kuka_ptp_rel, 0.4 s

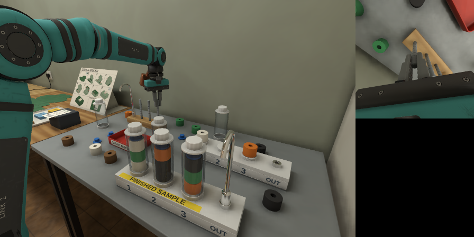R joints -3 14 85 0 81 -50, 801 38 137, 0 0 -100, -80 60 0, 11. Camera 83 -430 396, 83 41 -37, 44 -90 -1

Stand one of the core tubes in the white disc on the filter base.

PTP_REL {A1 3.20, A2 -1.95, A3 -2.67, A4 0.04, A5 4.61, A6 -10.51}
GRIP(0.0)
